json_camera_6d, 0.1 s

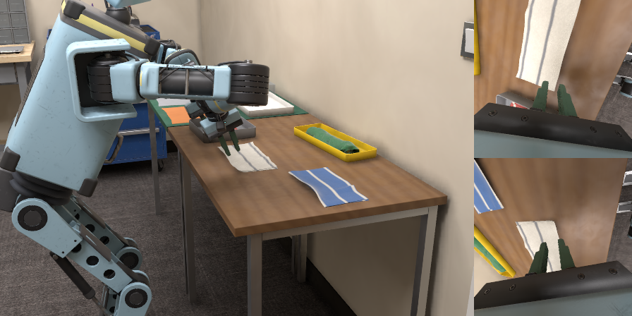R -15 -27 1650, 31 78 54, -88 45 -15, 21. L -72 -90 1830, 41 86 29, -87 46 -14, 20. Base. Camera 1381, -1 -94 -34
{"right": {"position": [-0.015, -0.027, 1.650], "rotation": [0.358, 0.428, -0.829, -0.879, 0.454, -0.145], "gripper": 0.021}, "left": {"position": [-0.072, -0.090, 1.830], "rotation": [0.258, 0.192, -0.947, -0.874, 0.464, -0.144], "gripper": 0.020}, "base": [0.000, 0.000, 0.000]}

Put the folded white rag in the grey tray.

{"right": {"position": [-0.015, -0.028, 1.650], "rotation": [0.398, 0.408, -0.822, -0.867, 0.461, -0.191], "gripper": 0.021}, "left": {"position": [-0.067, -0.093, 1.831], "rotation": [0.303, 0.179, -0.936, -0.869, 0.455, -0.194], "gripper": 0.023}, "base": [0.000, 0.000, 0.000]}
